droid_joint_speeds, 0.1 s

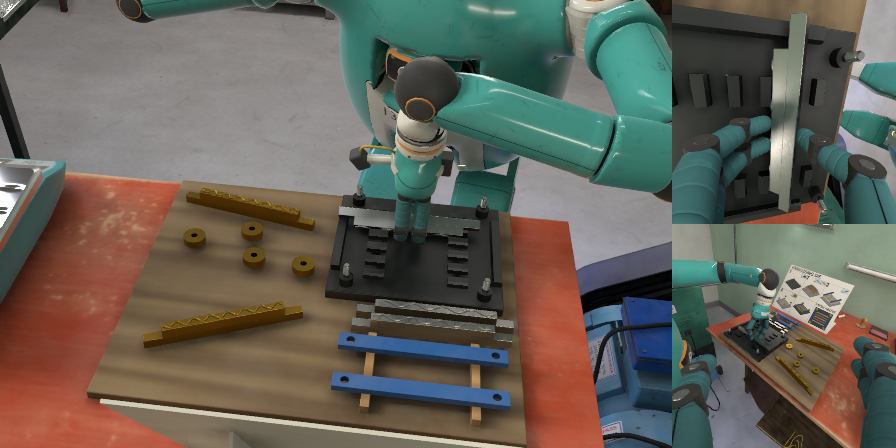R joints 21 67 95 143 -45 86 -88, 247 -266 317, 63 71 -32, 78 -58 23, 126, tips 0 -75 146, 12 74 147, -12 74 147. L joints 104 52 -58 112 -78 99 -80, 409 67 47, -22 -6 -97, -94 -26 23, 22, tips 0 19 145, 12 -20 146, -12 -20 147. Torso joints 346. Base. Camera 1238 272 725, -73 -27 -63, -38 93 3

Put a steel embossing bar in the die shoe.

[0.00, 0.00, 0.00, 0.00, 0.00, 0.00, 0.00, 0.00, 0.000, 0.000, 0.000, 0.000, 0.000, 0.000, 0.000, 0.000, 0.000, 0.06, 0.01, -0.04, 0.19, -0.20, -0.01, 0.16, 0.94, 0.000, 0.000, 0.000, 0.000, 0.000, 0.000, 0.000, 0.000, 0.000, 0.000, 0.000, 0.000, 0.00]
